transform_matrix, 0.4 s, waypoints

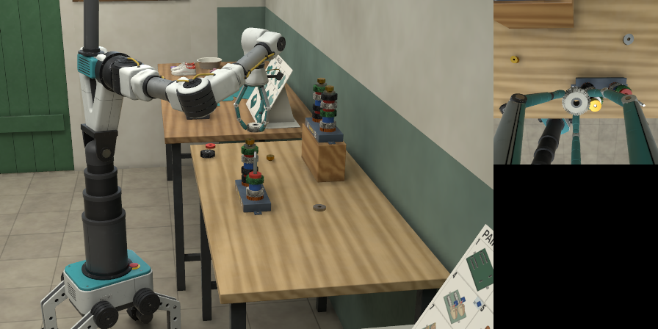R 393 -445 222, 1 1 -100, -83 -56 -1, 52, tips 0 -31 198, 28 17 199, -28 17 199. Base. Camera -896 -2324 917, 52 78 -34, 83 -55 0
matrix: 0.557 -0.830 0.007 0.393 -0.830 -0.557 0.005 -0.445 -0.001 -0.009 -1.000 0.222; gripper: 0.052; thumb: 0.000 -0.031 0.198; index: 0.028 0.017 0.199; middle: -0.028 0.017 0.199
base: 0.000 0.000 0.000

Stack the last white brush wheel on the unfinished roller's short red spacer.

matrix: 0.485 -0.874 -0.003 0.296 -0.874 -0.485 -0.003 -0.586 0.001 0.004 -1.000 0.220; gripper: 0.037; thumb: 0.000 -0.013 0.194; index: 0.003 0.002 0.191; middle: -0.005 0.003 0.192
